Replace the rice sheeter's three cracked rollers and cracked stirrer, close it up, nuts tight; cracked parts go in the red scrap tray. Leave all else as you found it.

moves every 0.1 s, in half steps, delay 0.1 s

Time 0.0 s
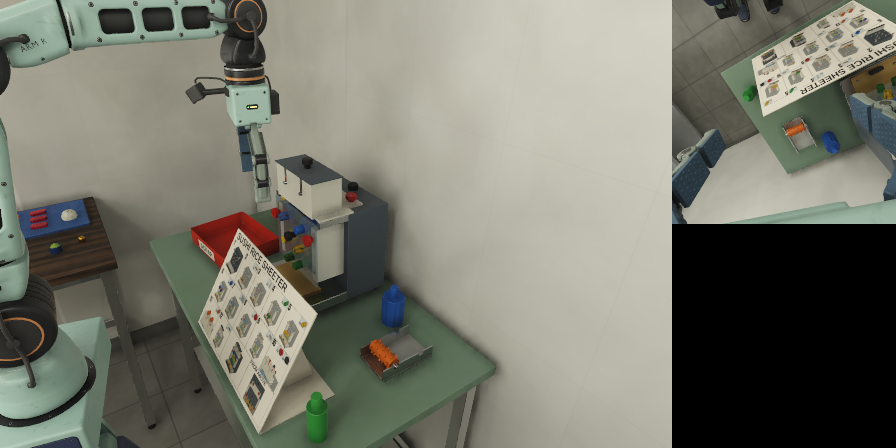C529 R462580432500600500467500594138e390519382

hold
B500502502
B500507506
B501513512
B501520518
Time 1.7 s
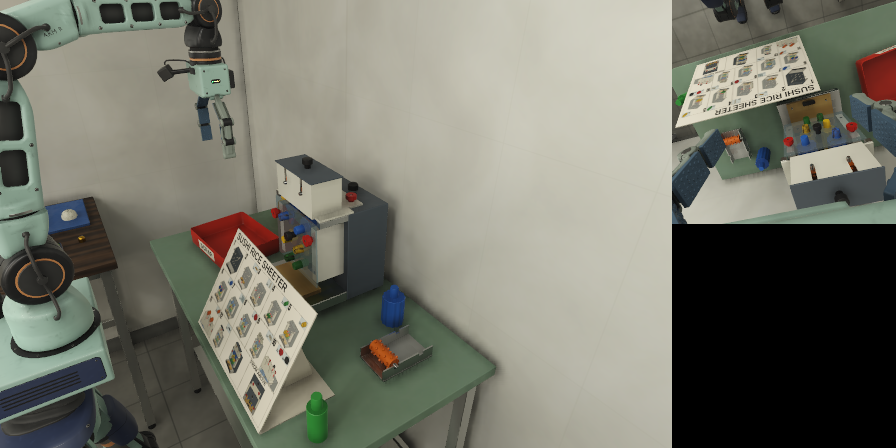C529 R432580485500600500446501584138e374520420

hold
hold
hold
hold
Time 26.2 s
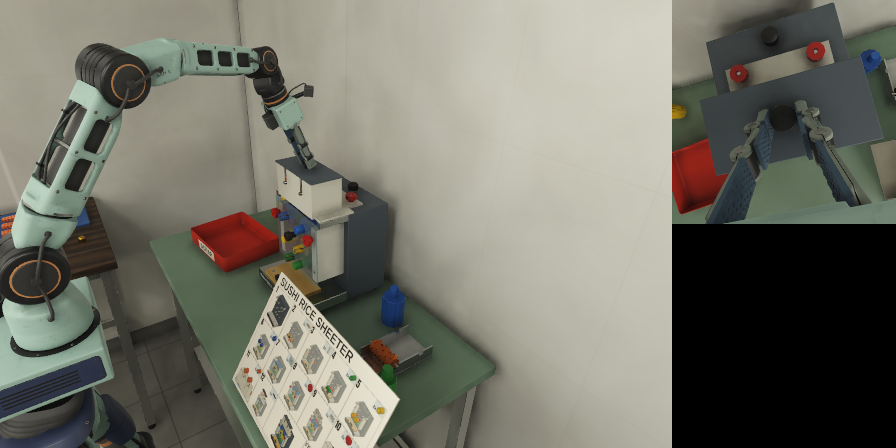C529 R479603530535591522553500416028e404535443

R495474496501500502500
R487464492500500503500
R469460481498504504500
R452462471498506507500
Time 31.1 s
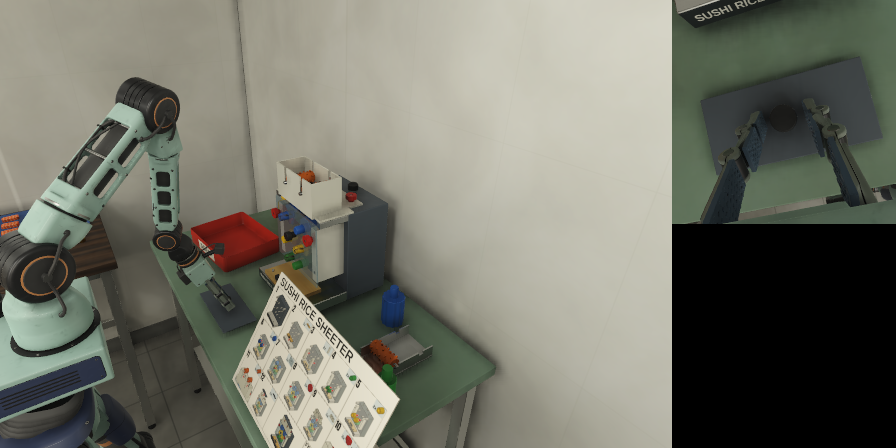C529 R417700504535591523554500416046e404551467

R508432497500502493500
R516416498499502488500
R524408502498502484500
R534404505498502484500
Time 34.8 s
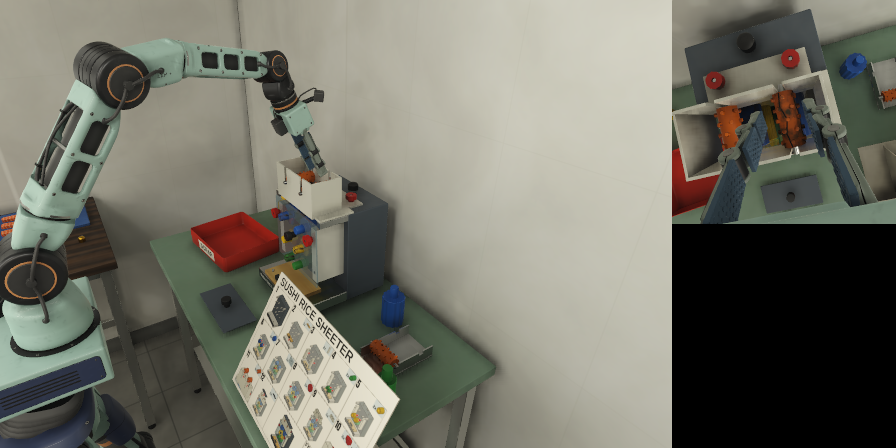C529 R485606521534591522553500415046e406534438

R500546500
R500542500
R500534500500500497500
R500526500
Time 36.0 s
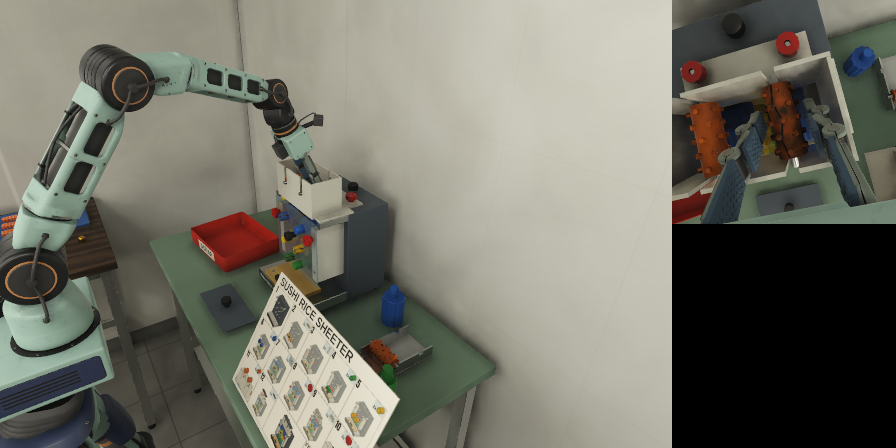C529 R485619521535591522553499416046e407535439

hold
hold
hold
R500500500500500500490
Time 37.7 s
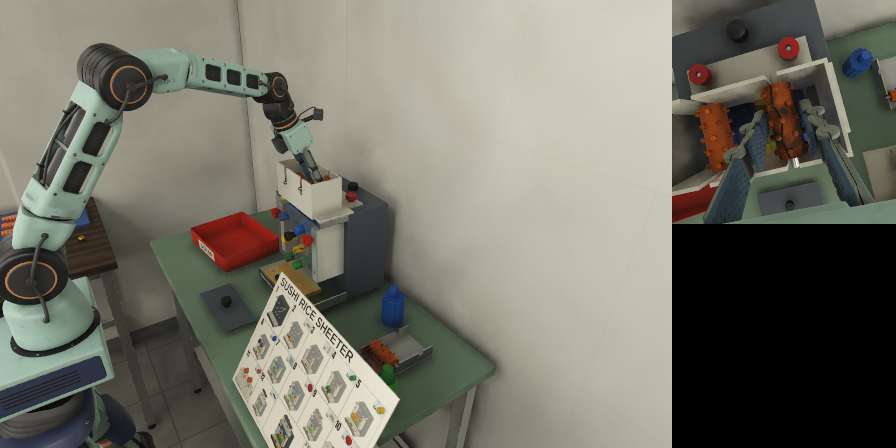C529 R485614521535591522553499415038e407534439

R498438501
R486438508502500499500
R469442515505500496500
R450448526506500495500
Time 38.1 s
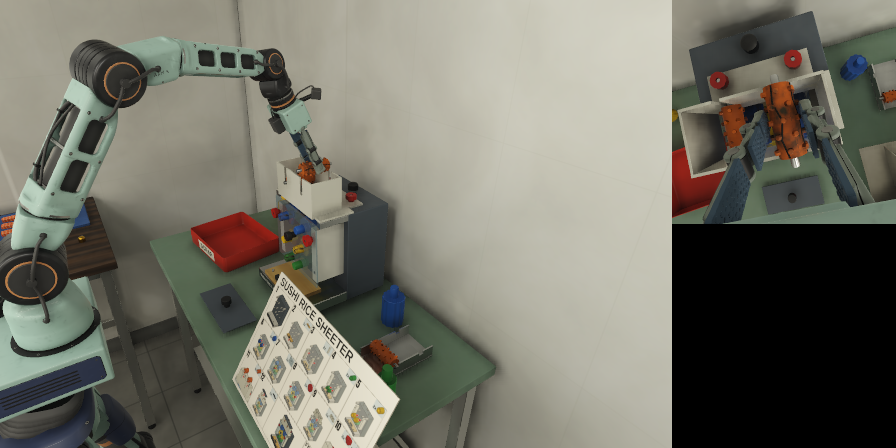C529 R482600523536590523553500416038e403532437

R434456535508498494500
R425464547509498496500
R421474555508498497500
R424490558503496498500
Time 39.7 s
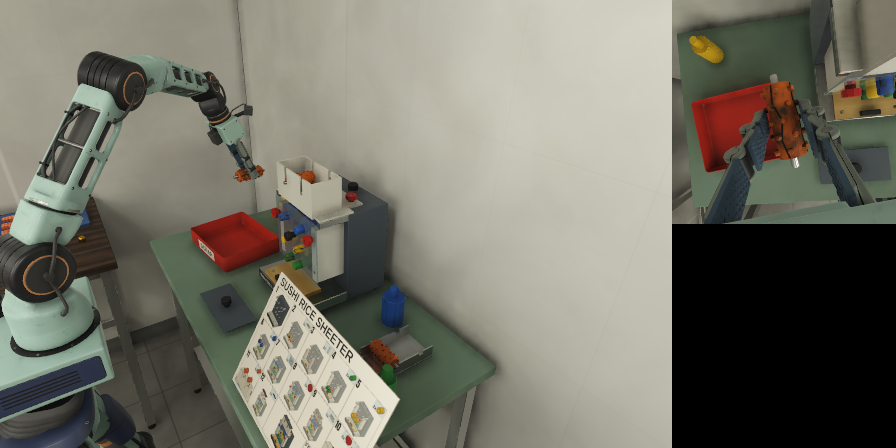C529 R431626562529593524566499425038e395540460

R473590534498494501500
R476592532500494500500
R480592534502494499500
R483594535503494500500
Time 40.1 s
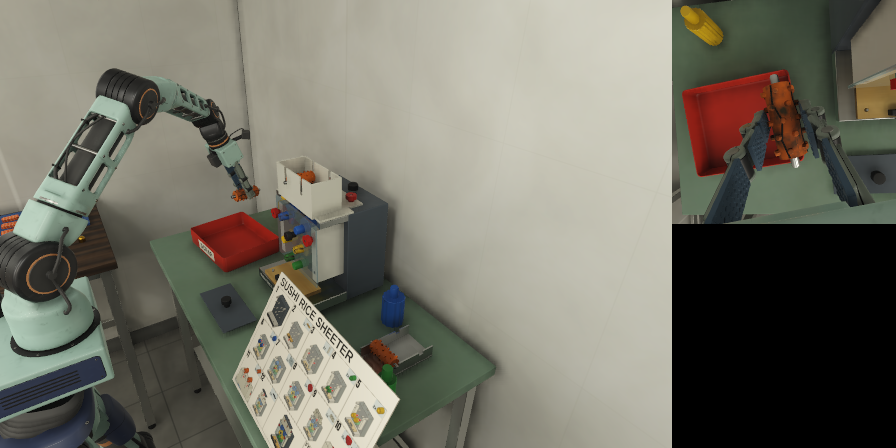C529 R425648571528593524569498428038e396552473

R484594536503494500500
R488592538503494498500
R493592537503494498500
R493594537504496499500
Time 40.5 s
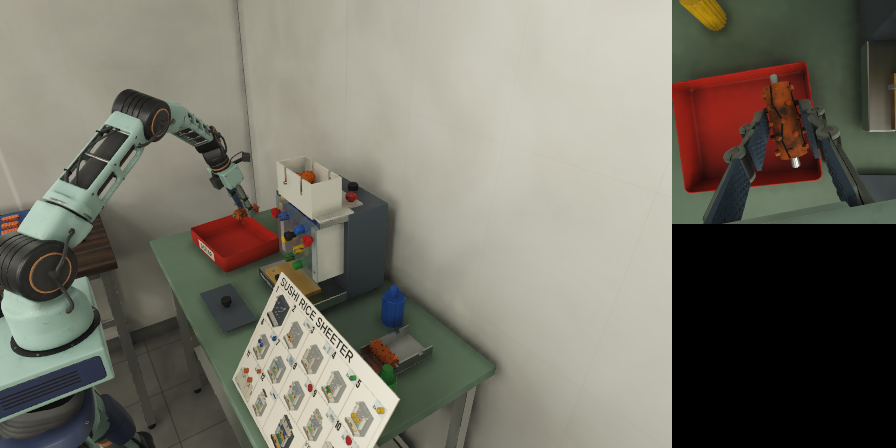C529 R423669579527593526572499431038e396565482

R498592534506496498500
R499588526
R499586516504498499500
R500580507
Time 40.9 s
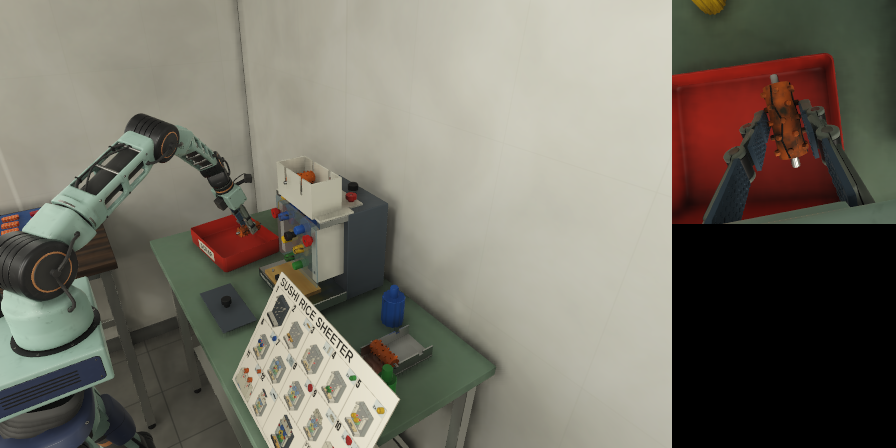C529 R422689585527592529574500432038e395579489

R501570502
R500552500
R500534500
R499518498
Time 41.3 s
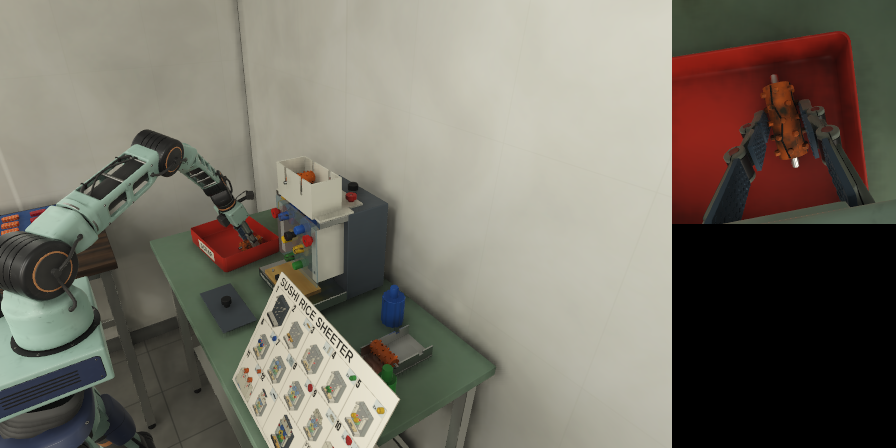C529 R422700585527591530574500432038e395586492

hold
R499502498
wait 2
R500502500499500498512
hold
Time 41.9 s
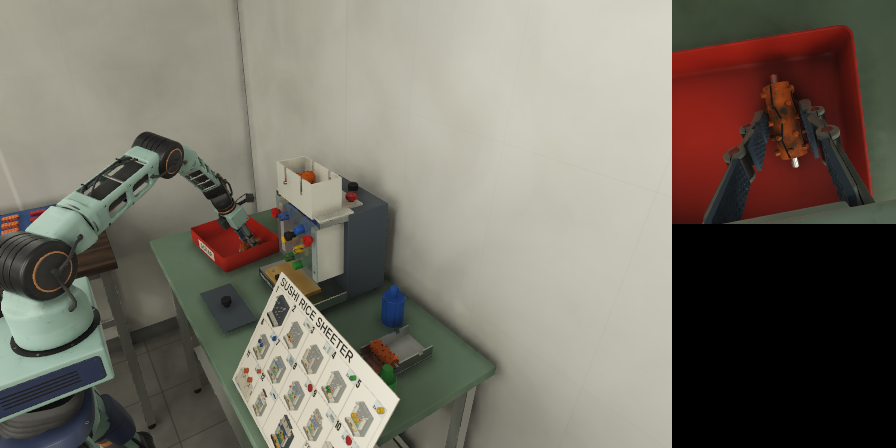C529 R422702585527591531574501433038e395587492

hold
hold
R500494500
R499486498
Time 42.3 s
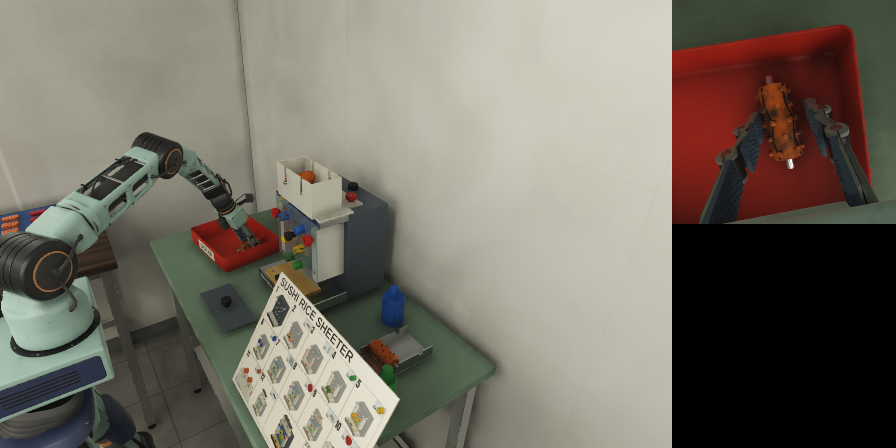C529 R422702585528591530574500432050e394587492

R498470497
R497452492500502503500
R497436482498504504503
R497432465496506505503
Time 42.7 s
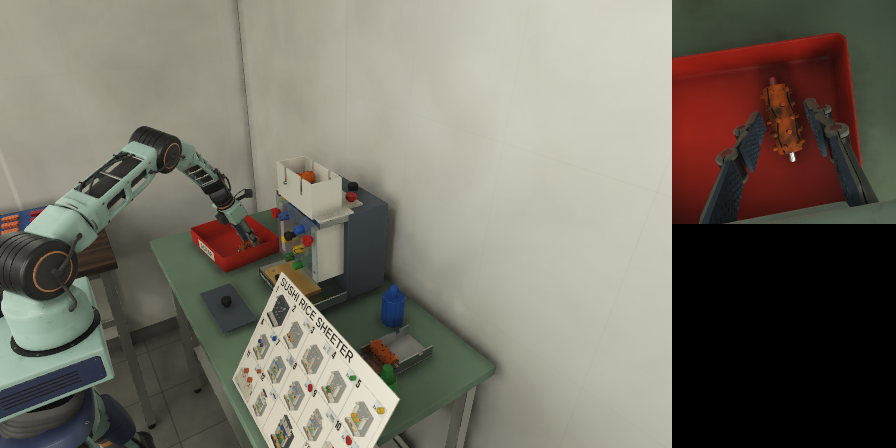C529 R422694584527592530573500432050e395579490

R498432447494512509500
R498436430492516513500
R501440420492520513500
R506442416492522513500
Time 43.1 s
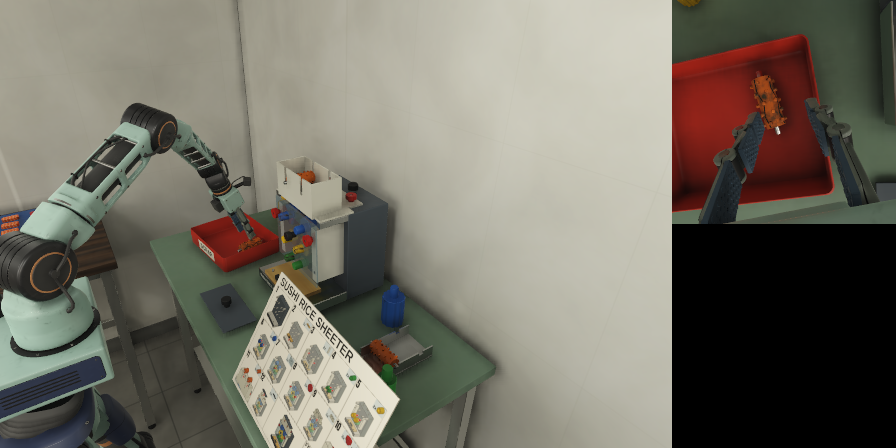C529 R421680571523594524566503425053e398563480

R509442414491524514500e511436447
R512446415491526514500
R516448414492528513500
R522450415493528510500
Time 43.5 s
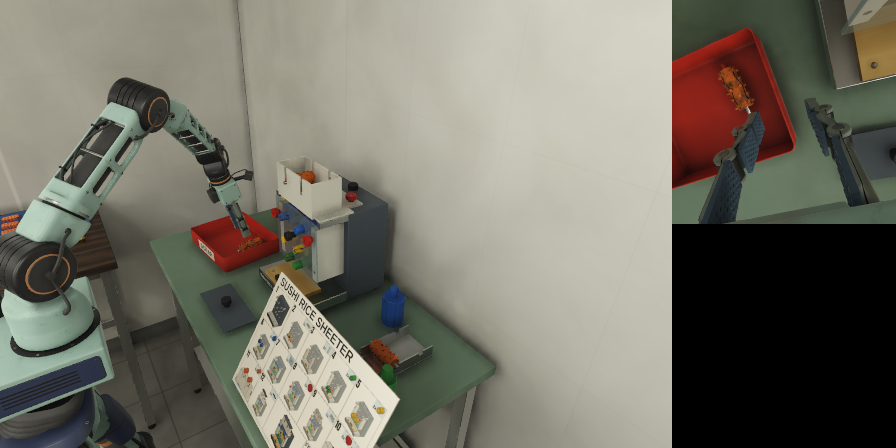C529 R423668553518597516551505414053e400549468

R526450414493530510500
R528454413493530510500
R532456412491532509500
R536458414493534508500
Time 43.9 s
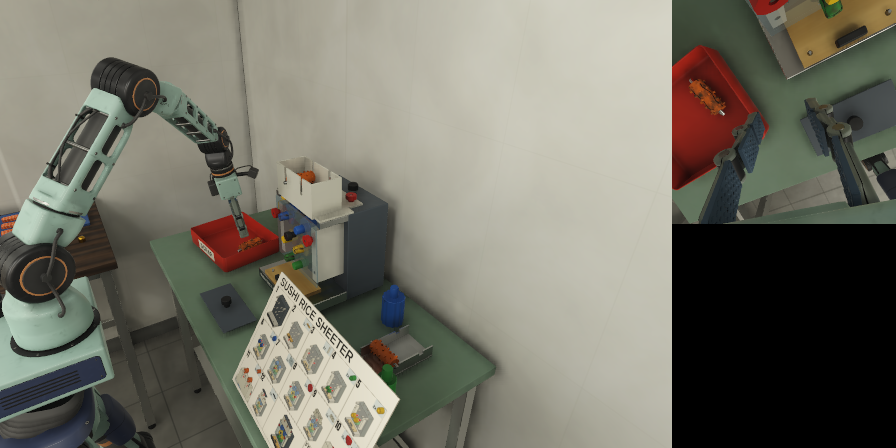C529 R428658537514599510534504406053e400541458

R540460416493534508500
R543462417494534505500
R548464416492536503500
R549468417494538502500
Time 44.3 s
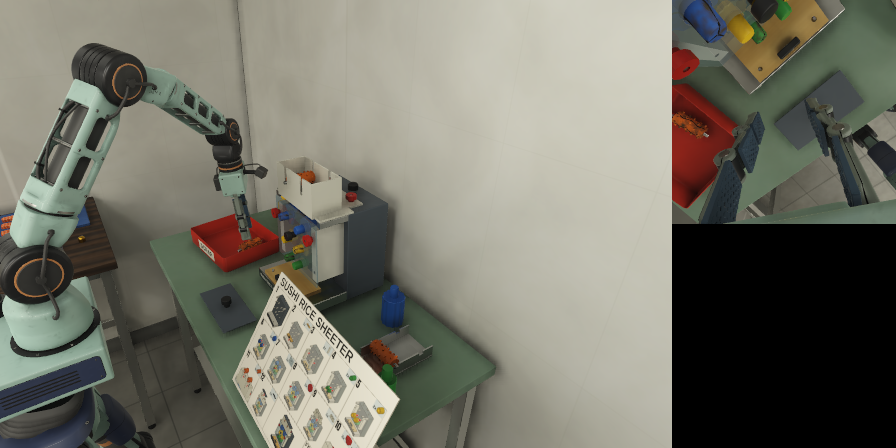C529 R438648516511599502505501400053e399533445

R554472421496538501500
R558476423496536501500
R562480422494538499500
R566484425496538498500
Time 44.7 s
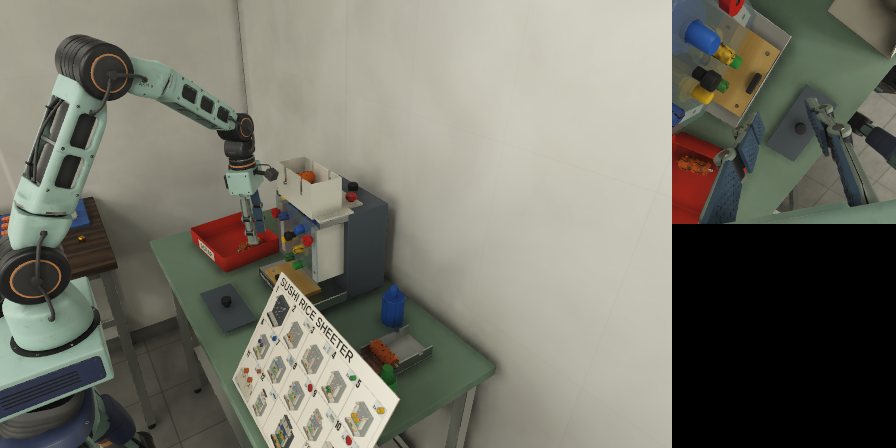C529 R449642499510599496477498403053e399530438

R569490428495538496500
R573496430495536496500
R577502432496536495500
R579510435495534494500
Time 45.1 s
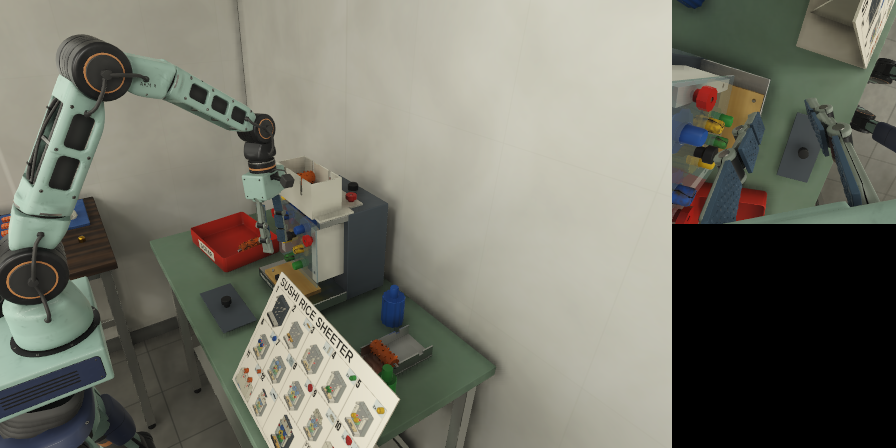C529 R465641483510599490451496413053e403531435

R578518441495530494500
R580526447497528492500
R581532451497526492500
R580538454497522492500e543534518
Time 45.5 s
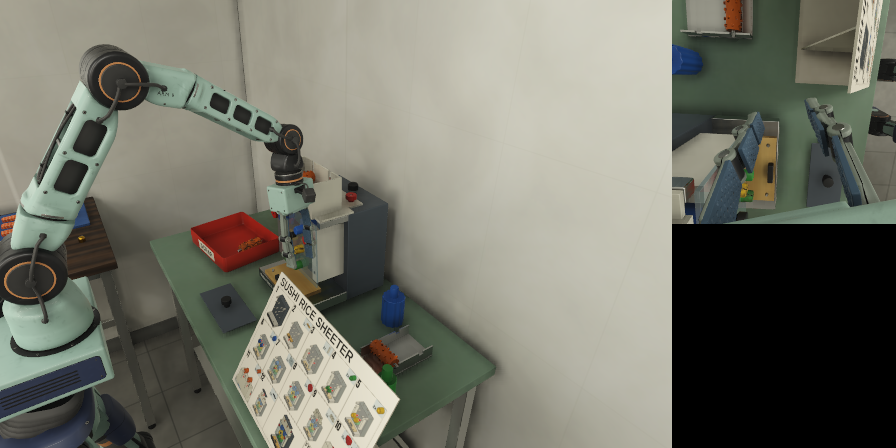C529 R482645470511598485432497427053e412536436

R579544460497518492500
R577550464497516492500
R576554465495514494500
R575558467495512494500
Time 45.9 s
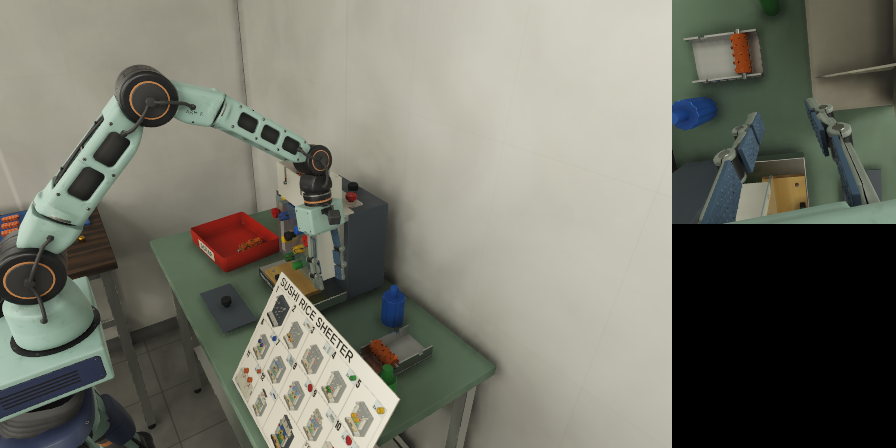C529 R499655461513597481423498437053e423546440

R576562472498510494500
R573564474498508494500
R570566474496508495500
R568568478496506495500
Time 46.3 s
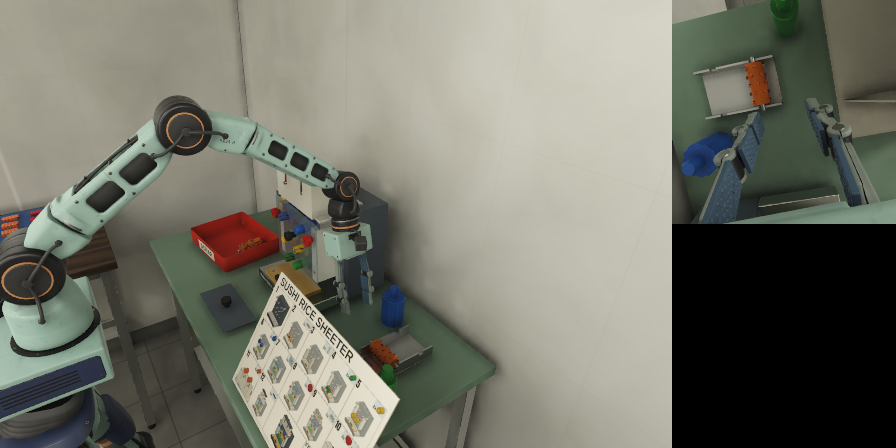C529 R513667456514597478418499442053e432557441

R561566482
R548562485499502496500
R531550492
R516532498499500498500
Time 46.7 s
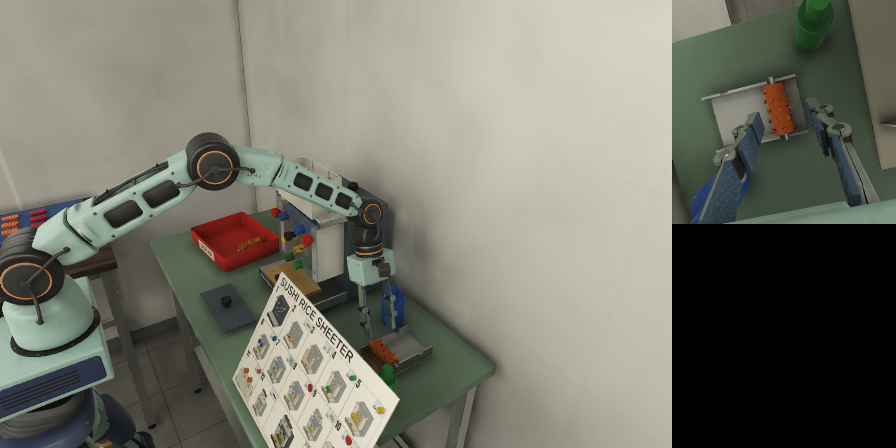C529 R527682451515596475416499446053e443576442

R507516500
hold
hold
hold
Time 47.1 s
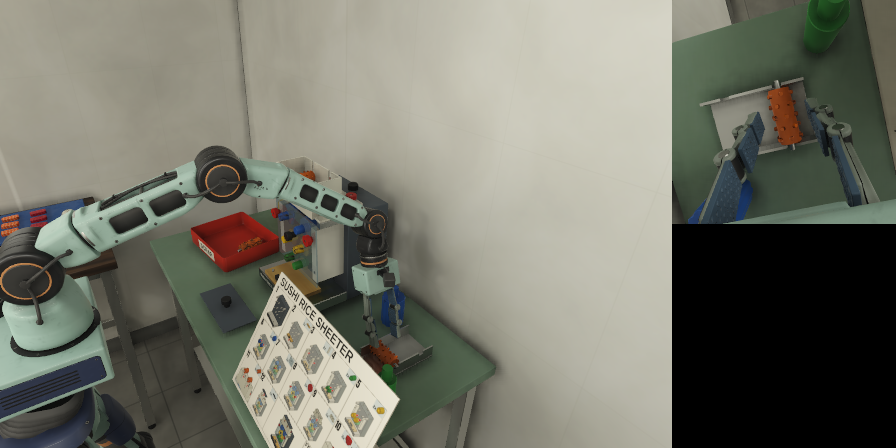C529 R528686451515596475416499445053e444579442

hold
R500508503
R500516503
R501530504502502499500
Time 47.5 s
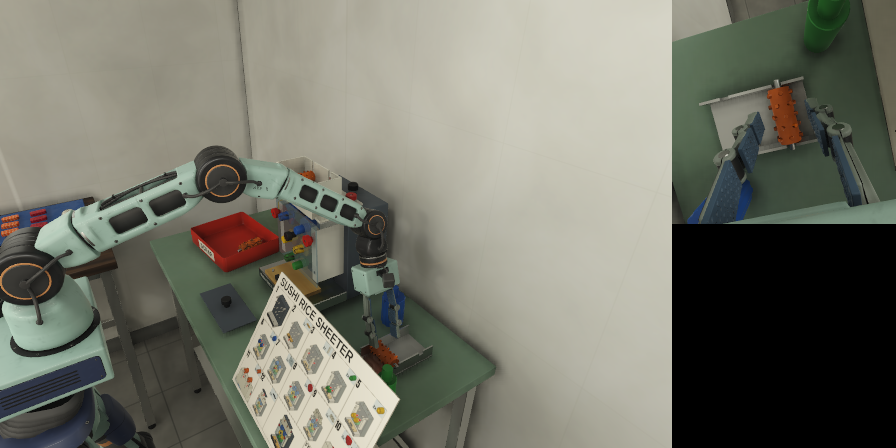C529 R528687451516596475416499445053e444579442

R504540505
R501544504
R502542503
R501534502
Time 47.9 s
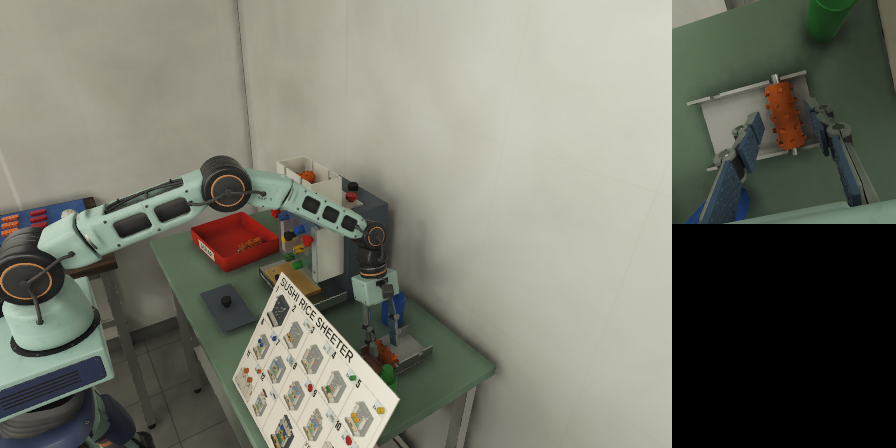C529 R528696452516596475416500446053e445586443

R500528500
R500516500
hold
R500502500
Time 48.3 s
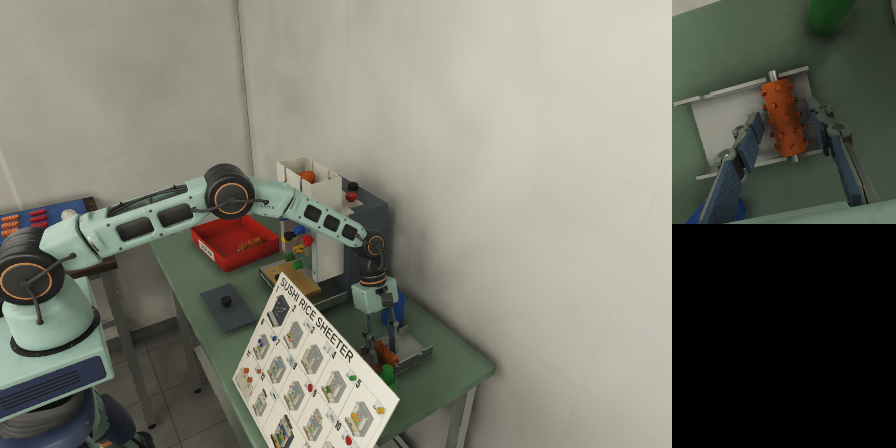C529 R528700452516596475416500446053e446588444

hold
R500500500500500500460
R500500500500500500460
R500500500500500500460
R500500500500500500460
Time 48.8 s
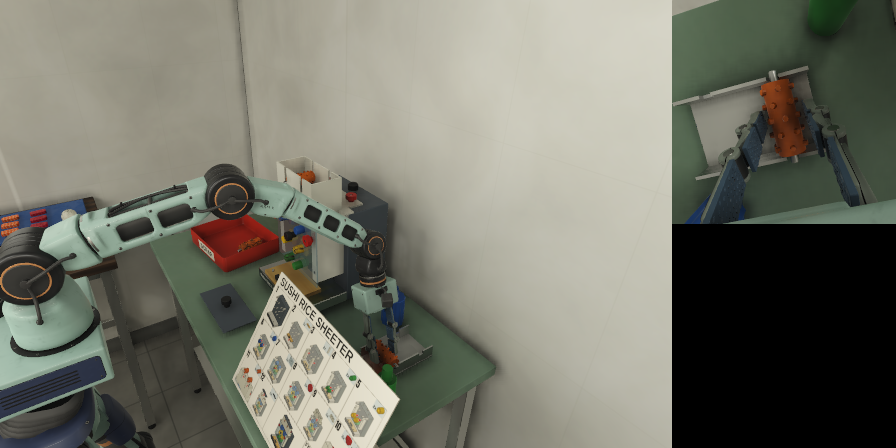C529 R528700452516596475416500446041e446588444

hold
hold
hold
hold
R500494500
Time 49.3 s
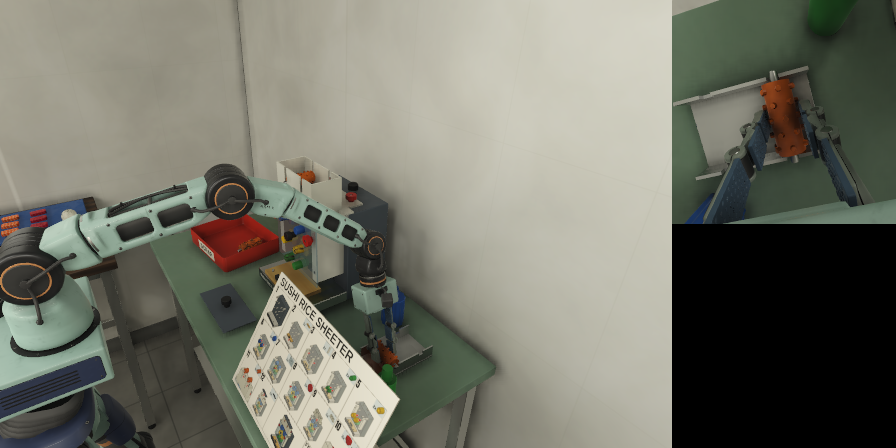C529 R528700452516596475416500446037e446588444

R500484500
R500470500
R498456501500498500500
R496440508500490500500
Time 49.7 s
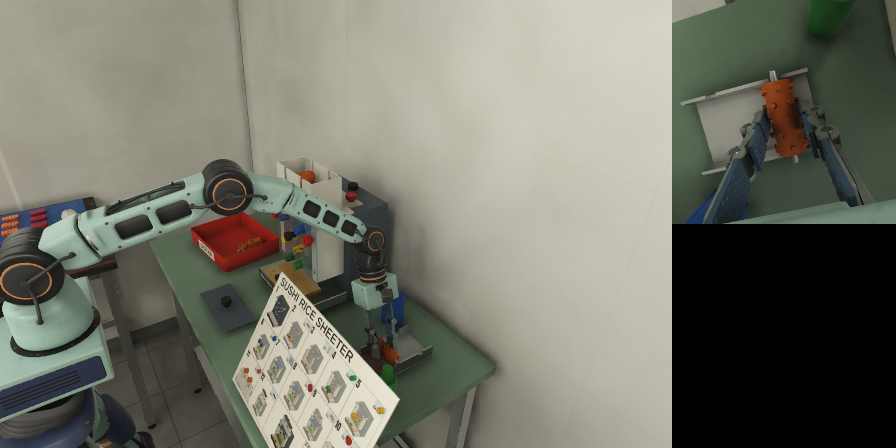C529 R528694452516596476416500446037e445584443

R491430514501482502500
R485418523505474504500
R481412529506466505500
R482408533506462505500
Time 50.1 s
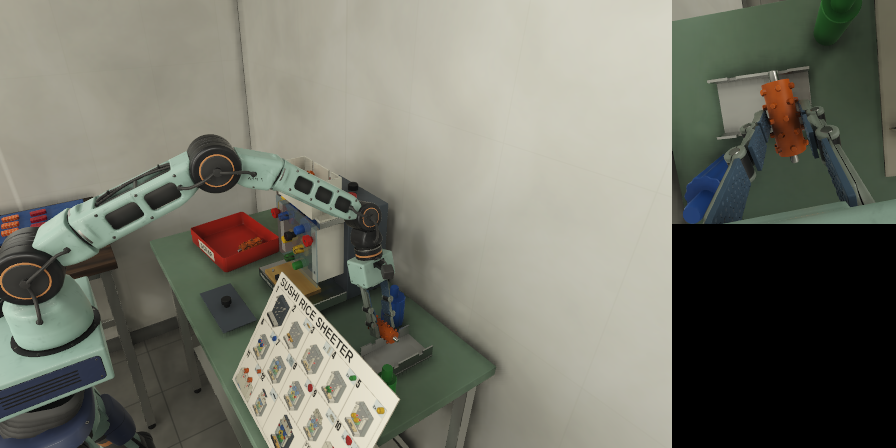C529 R526680456519596481425501433037e442573441

R480406537504462505500
R479408535504464505500
R479408535505462504500
R480410534505464504500
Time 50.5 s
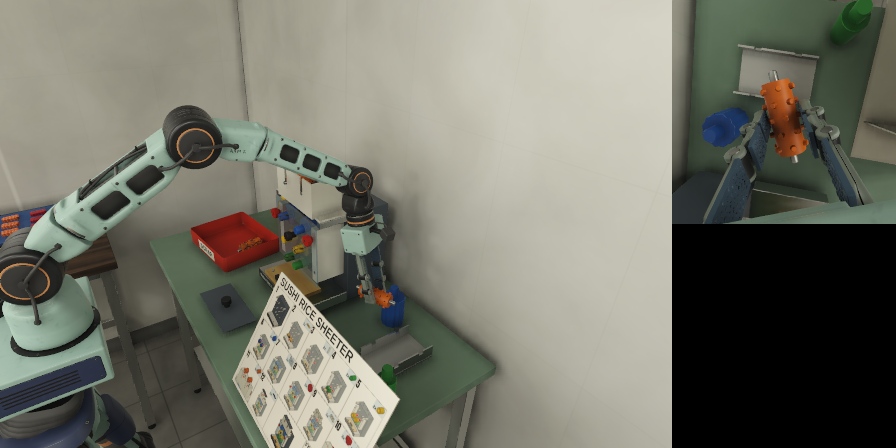C529 R522660463520597489447501415037e435559436

R479412535502466503500
R478412538502468503500
R477412539501470502500
R477412539501470502500
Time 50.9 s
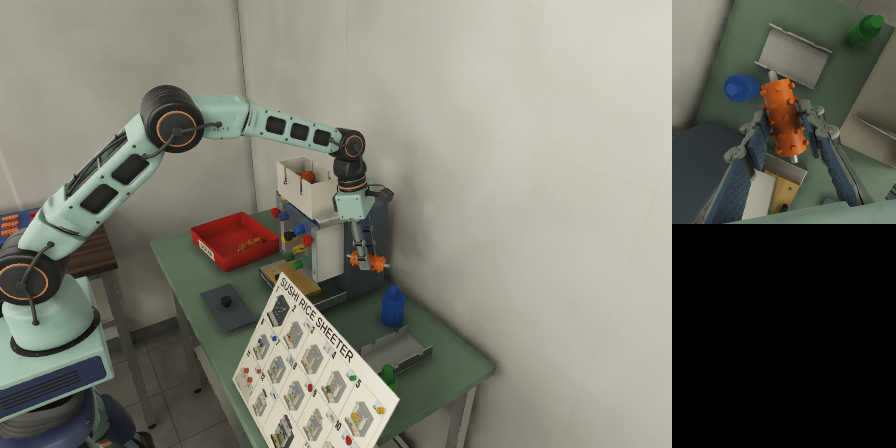C529 R516638472520598497473503404037e428548432

R476414542501472502500
R476418545502474499500
R474420546500476497500
R470420551499478496500
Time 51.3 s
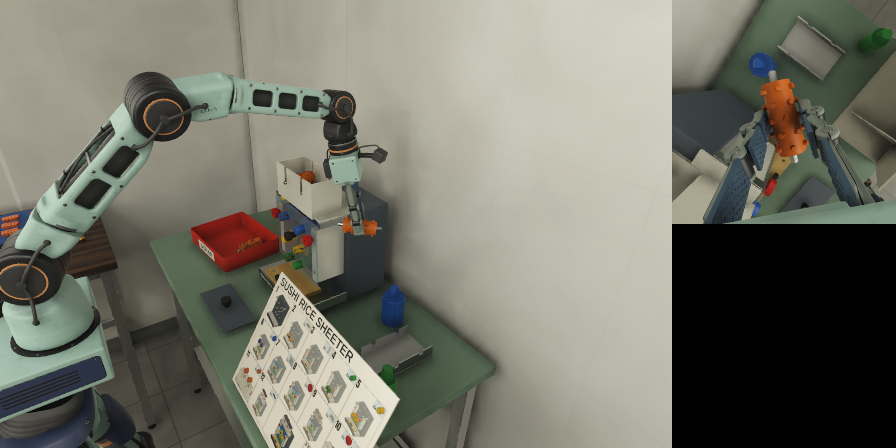C529 R511620482521598502493503400037e423544432

R470422554499478496500
R467428556499480496500
R465434560499480496500
R459442567500478493500
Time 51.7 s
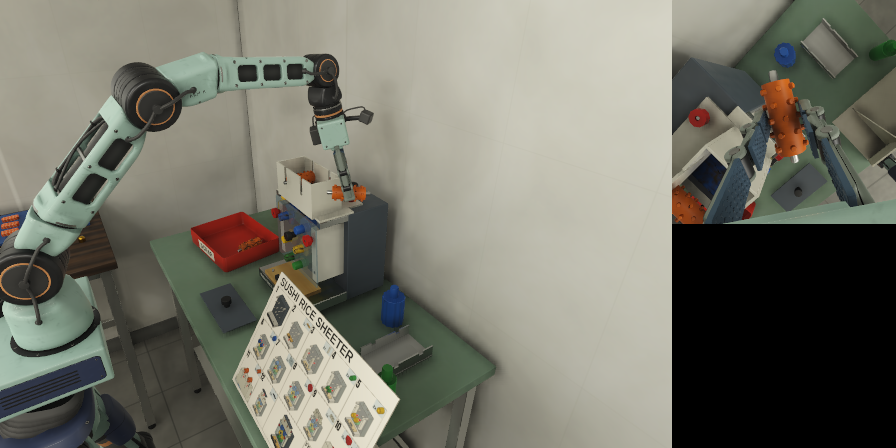C529 R504604494524597505509503400037e419541436

R456450572500476493500
R451460575500472493500
R448474578501466494500
R449492572499462496500
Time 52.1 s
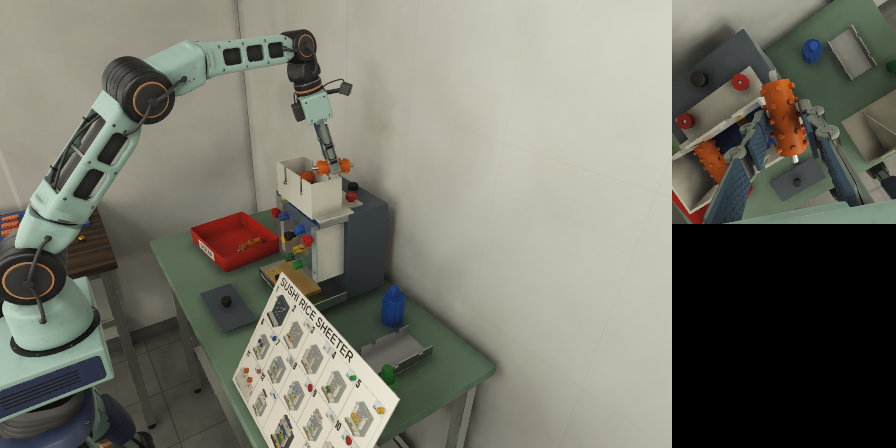C529 R493595510527596510530501405037e414539440

R452506563498460497500
R463518547499468498500
R474526532500478500500
R488524514501488502500
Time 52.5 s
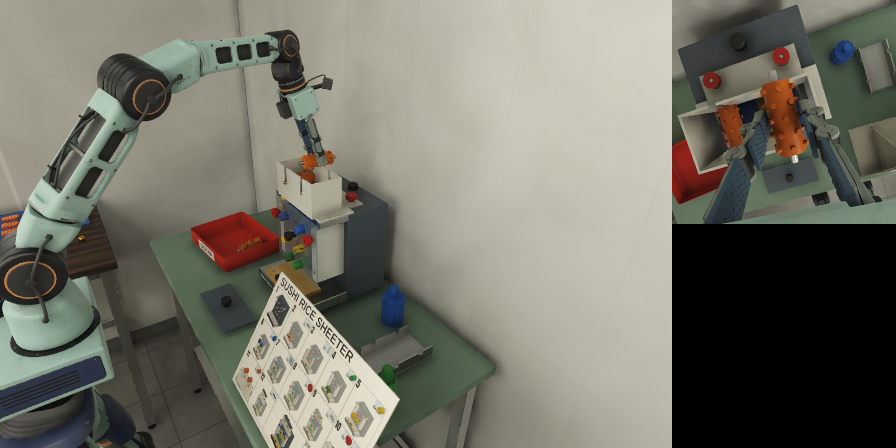C529 R485599521526595515552499414037e412539442

R497516502
hold
R500502500500500500500
hold
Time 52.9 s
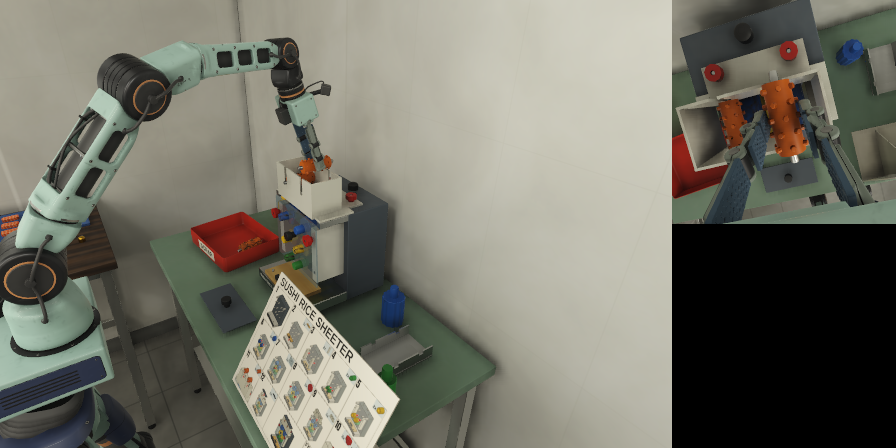C529 R485601521525595516553500415037e413539441

R500500500
hold
R499504498
R499512498500502497500
R502520499
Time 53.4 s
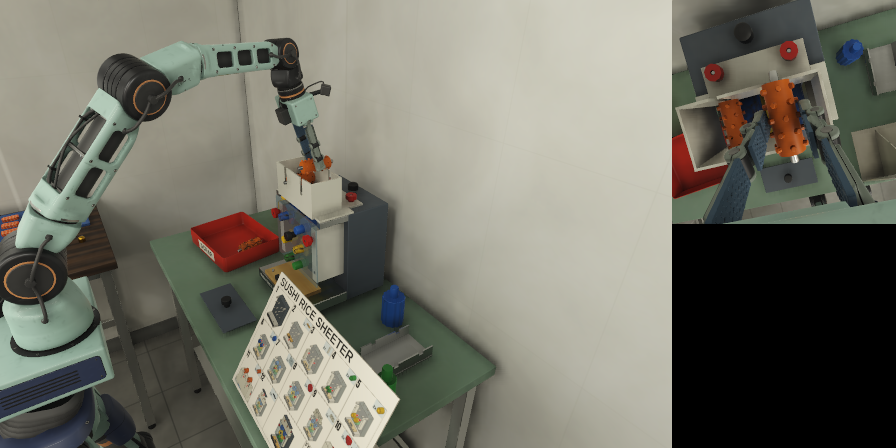C529 R484602521525595516553500415037e412539441

R500526500500500497500
R502530499502500499500
R502528499
R500520500
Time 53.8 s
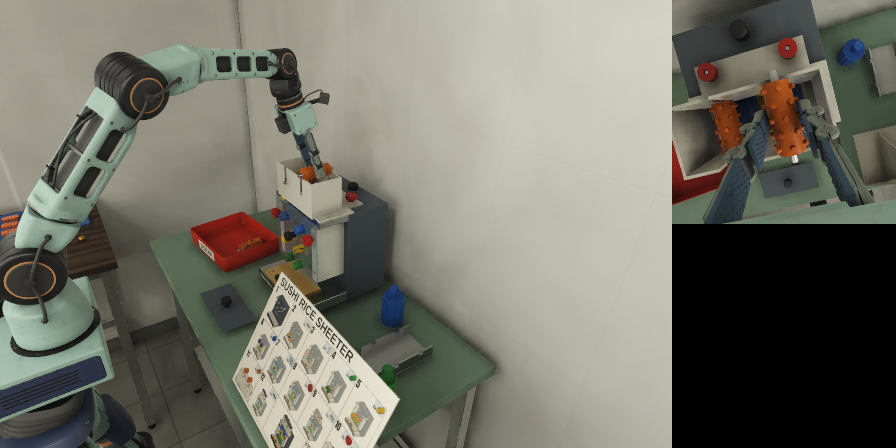C529 R485607521527595516553499415037e412538440

R500516500
R500508500
R499502498
hold
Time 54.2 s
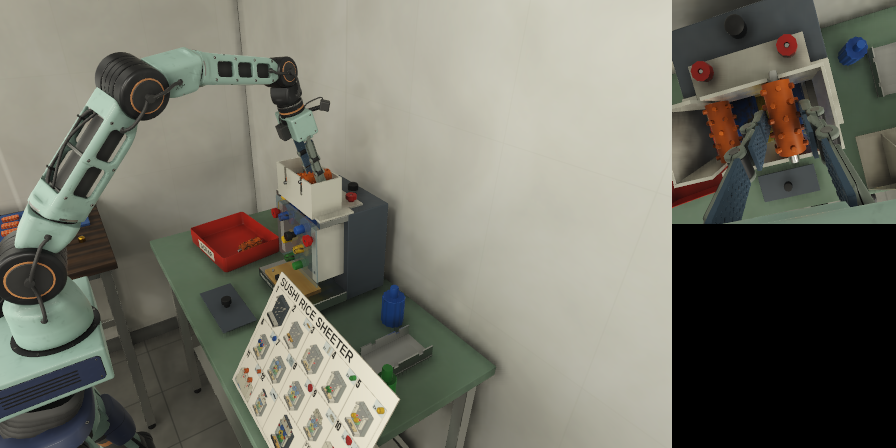C529 R485610521527595516553499415037e412538440

hold
R500506500
R500516500
R500526500
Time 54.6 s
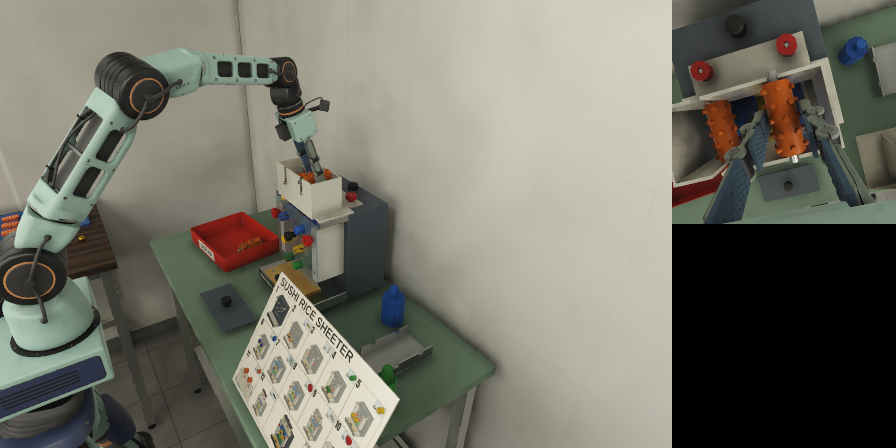C529 R485611521527595516553499415037e412538440

R500532500
R498530501
R498524501
R500516500
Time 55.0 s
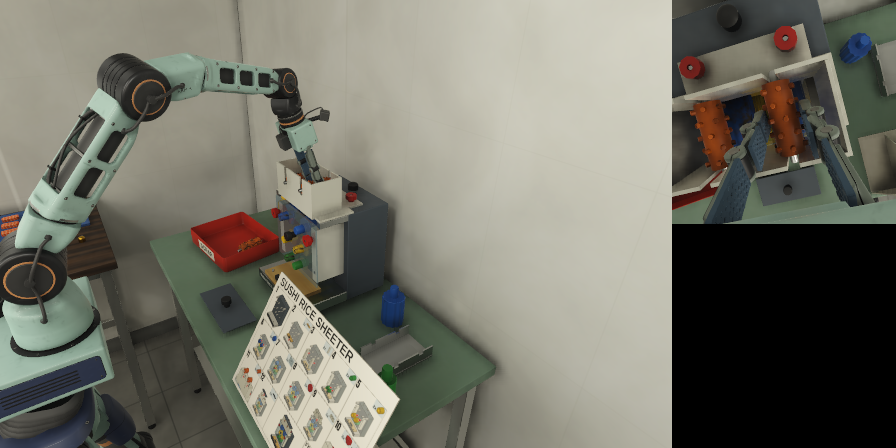C529 R485617521527595516553499415037e413539440

R500510500
hold
hold
R500500500
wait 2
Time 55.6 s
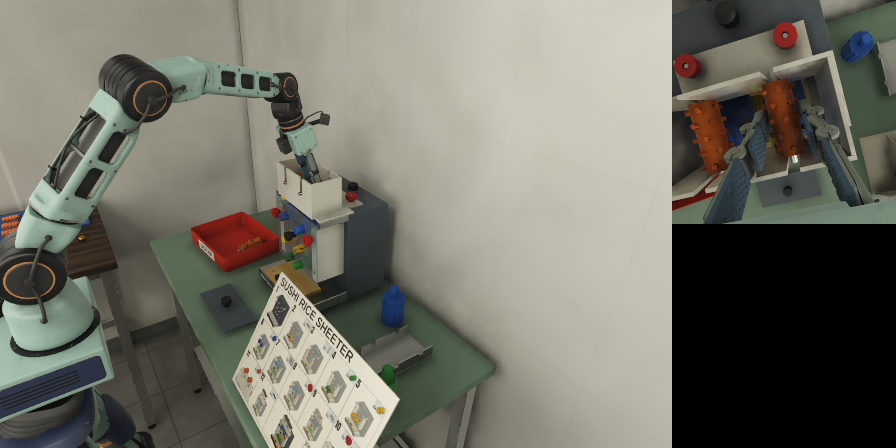C529 R485619521527595516553499415037e413539441

hold
R500500500500500500510
hold
hold
hold
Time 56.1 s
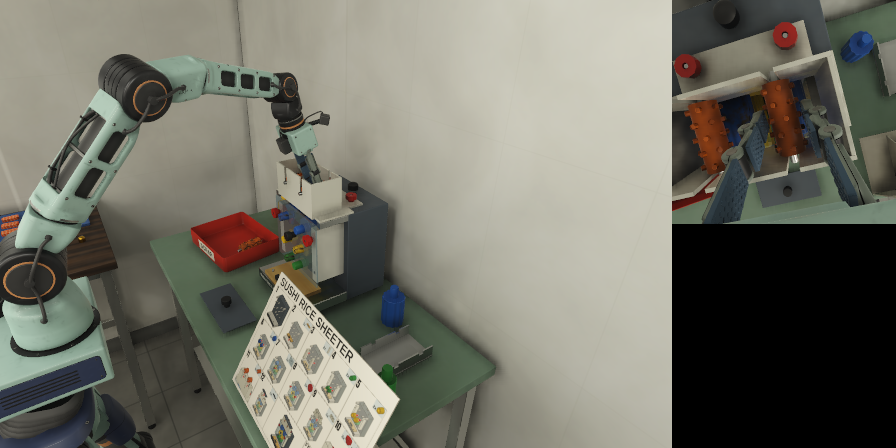C529 R485619521527595516553499415047e413539441

R500498500
R500492500
R500480500
R498460501
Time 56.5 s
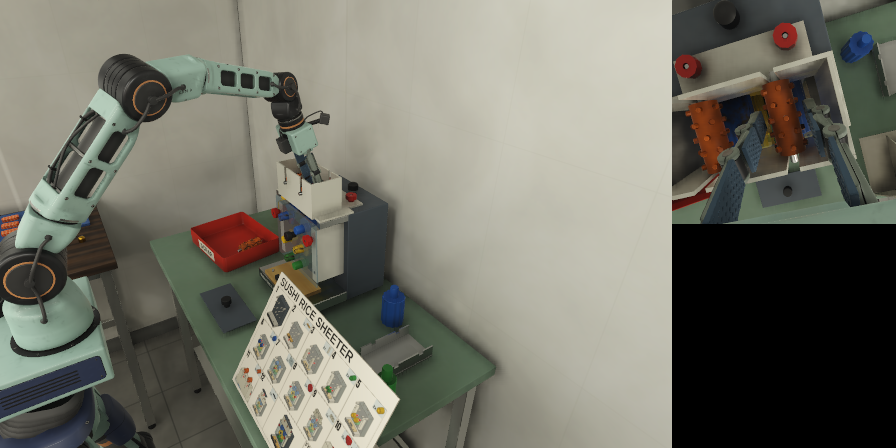C529 R485618521527595516553499415047e413539440

R496442501499500498500
R489432498
R475438493496500495503
R457452485496498491500
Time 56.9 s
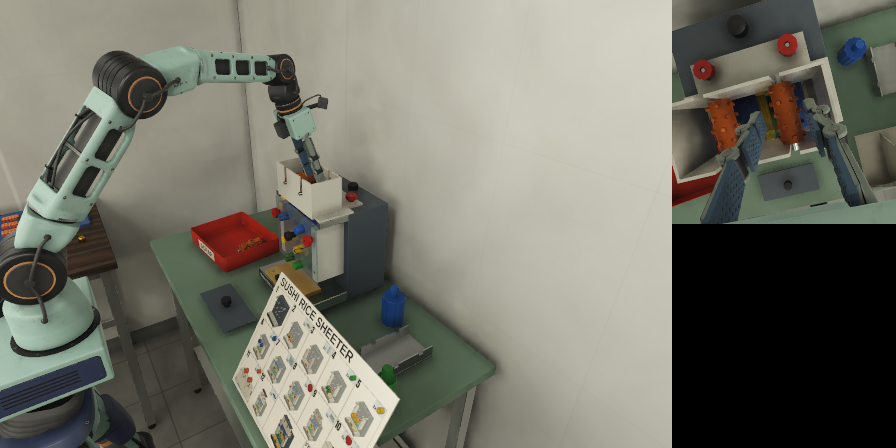C529 R483607521528595516553499415047e411537440

R439470478494496485500
R427494471493494480500
R424520471495492479500
R428542476496490478500
